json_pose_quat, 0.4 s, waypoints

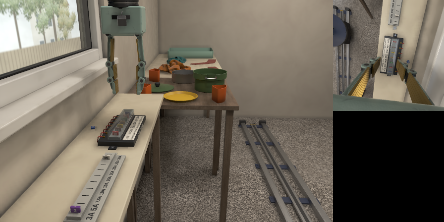R 923 -165 161, 1 0 -100, 100 -1 1, 64. Camera 734 696 376, 7 -94 -33, -100 -7 -1
{"arm": {"position": [0.923, -0.165, 0.161], "rotation": [0.006, 0.711, 0.703, 0.004], "gripper": 0.064}}

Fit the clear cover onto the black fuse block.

{"arm": {"position": [0.908, -0.163, 0.210], "rotation": [0.000, 0.711, 0.703, 0.002], "gripper": 0.090}}
